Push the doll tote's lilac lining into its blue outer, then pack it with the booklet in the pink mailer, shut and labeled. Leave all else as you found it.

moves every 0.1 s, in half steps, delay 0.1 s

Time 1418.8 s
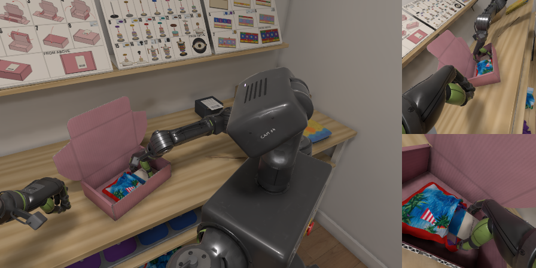C535 R447676431500600500420499561083t515497624i524596625m507596625r490540566l479539559e532628458 L410643363507596527476528407000t514460623i522452625m504449625r487449621l473447609e431617264

hold
R503494500
R503490500 L504498502
R503480500 L506500508498502501500
R503472500 L513504518
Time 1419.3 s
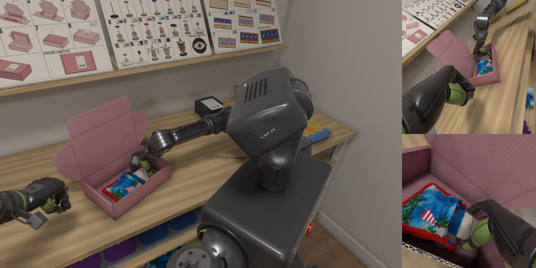C535 R447675431500600500420499561083t515497624i524596625m507596625r490540566l479539559e532628458 L410643364507596527476528407000t514460623i522452625m504449625r487449621l473447609e431617264

R503458500 L523512540496502501500
R503446500 L535520560491502502500
R504436499 L542524575490504503500
R506432498 L544526578490504503500e476500567
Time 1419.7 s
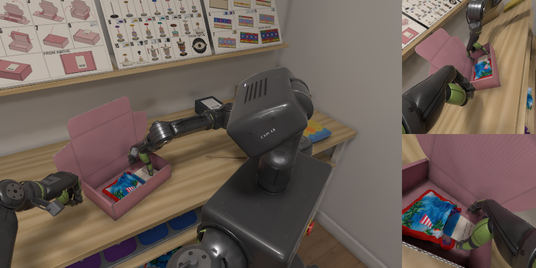C535 R447665431500600500421499561083t515497624i524596625m507596625r490540566l479539559e532624458 L415647374507597522474523406000t514460623i522452625m504449625r487449621l473447609e428618270

R506426498503500503500 L537520563493504504500e483494554
R506420495506500508500 L528512542495502504500e490498537
R505412491510500515500 L516506523
R505406488515500521500e500452500 L506502508500500500500
